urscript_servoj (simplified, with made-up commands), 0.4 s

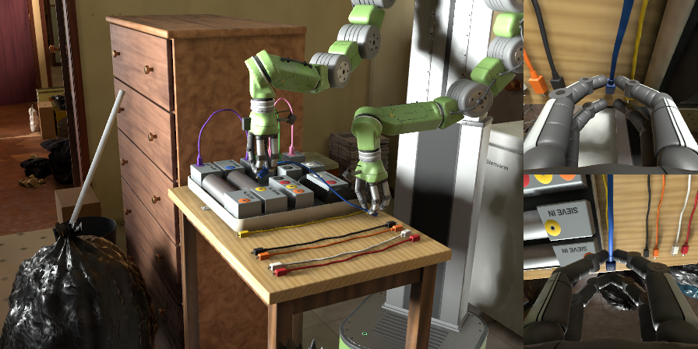R joints 5 27 27 49 47 -130 -13, 619 -244 186, 0 0 -100, 58 82 0, 3, tips 19 -9 146, 18 10 146, -18 5 146, -18 -6 145. L joints -42 -10 43 53 41 -116 141, 340 -47 31, -14 8 -99, -50 -87 0, 8, tips 18 12 146, 18 -12 146, -18 -12 146, -18 12 146. Torso joints 818. Base. Camera 1800 549 636, -79 -53 -31, -56 83 0
right: servoj([0.0850, 0.4685, 0.4765, 0.8572, 0.8172, -2.2639, -0.2211])
right: rq_move(249)
right: set_thumb([0.019, -0.009, 0.146])
right: set_index([0.018, 0.010, 0.146])
right: set_middle([-0.018, 0.005, 0.146])
right: set_ring([-0.018, -0.006, 0.145])
left: servoj([-0.7317, -0.1807, 0.7564, 0.9256, 0.7158, -2.0331, 2.4586])
left: rq_move(238)
left: set_thumb([0.018, 0.012, 0.146])
left: set_index([0.018, -0.012, 0.146])
left: set_middle([-0.018, -0.012, 0.146])
left: set_ring([-0.018, 0.012, 0.146])
set_torso([0.818])
set_base([0.000, 0.000, 0.0000])

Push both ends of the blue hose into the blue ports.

right: rq_move(255)
right: set_thumb([0.019, -0.001, 0.143])
right: set_index([0.018, -0.002, 0.141])
right: set_middle([-0.018, -0.004, 0.141])
right: set_ring([-0.018, 0.004, 0.141])
left: rq_move(245)
left: set_thumb([0.018, 0.012, 0.147])
left: set_index([0.018, -0.011, 0.146])
left: set_middle([-0.018, -0.005, 0.146])
left: set_ring([-0.018, 0.004, 0.146])
set_base([0.000, 0.000, 0.0004])
